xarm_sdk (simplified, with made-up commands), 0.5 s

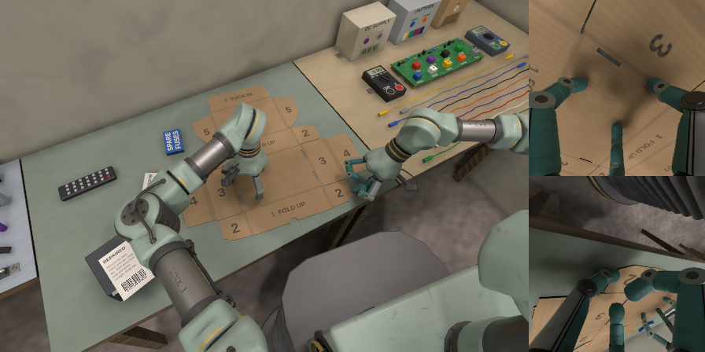R 396 -168 16, 0 47 -89, 1 89 47, 11, tips 0 -4 148, 16 9 109, -16 9 108. L 519 94 17, 0 -1 -100, 42 91 -1, 88, tips 0 53 147, 46 -25 146, -44 -25 146. Base. Camera 93 215 763, 49 -19 -85, -35 -94 1
right.set_servo_cartesian([396.5, -168.1, 16.4, 152.3, -0.1, 179.6])
right.set_gripper_position(69)
right.move_thumb(0.0, -3.7, 148.4)
right.move_index(16.2, 9.5, 108.7)
right.move_middle(-16.4, 9.2, 108.3)
left.set_servo_cartesian([519.3, 94.0, 17.3, -179.6, 0.1, 155.1])
left.set_gripper_position(527)
left.move_thumb(0.0, 52.9, 146.9)
left.move_index(45.5, -25.5, 146.4)
left.move_middle(-44.5, -25.4, 146.5)
base.move(0.0, 0.0, 0.0)

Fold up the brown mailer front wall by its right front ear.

right.set_servo_cartesian([396.7, -160.4, 32.9, 152.0, 0.0, 179.8])
right.set_gripper_position(63)
right.move_thumb(0.0, 2.4, 145.8)
right.move_index(16.3, 9.6, 108.6)
right.move_middle(-16.5, 9.2, 108.2)
left.set_servo_cartesian([518.8, 94.6, 6.8, -180.0, 0.1, 155.1])
left.set_gripper_position(542)
left.move_thumb(0.0, 50.7, 146.8)
left.move_index(45.5, -26.9, 147.8)
left.move_middle(-48.4, -27.6, 147.5)
